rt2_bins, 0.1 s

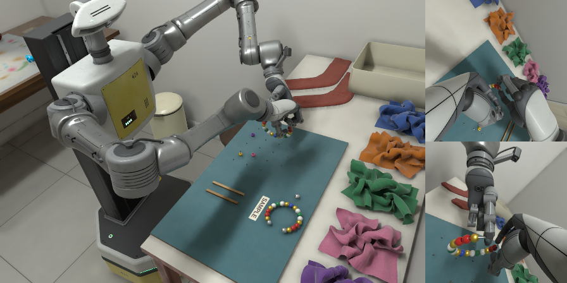R 666 95 106, 27 20 -94, 47 83 31, 10, tips 17 32 122, 18 70 123, 7 46 77, -11 43 68. L 613 98 139, 0 -98 -21, -58 -17 79, 1, tips 17 -38 134, 17 -63 135, 7 -49 68, -11 -47 60. Camera 888 -717 786, -41 64 -65, 89 45 -11

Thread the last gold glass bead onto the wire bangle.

0 126 127 132 128 122 126 230 128 128 128 128 128 128 128 128 128 128 128 129 128 128 128 128 128 128 255 128 128 128 128 128 128 128 128 128 128 128 128
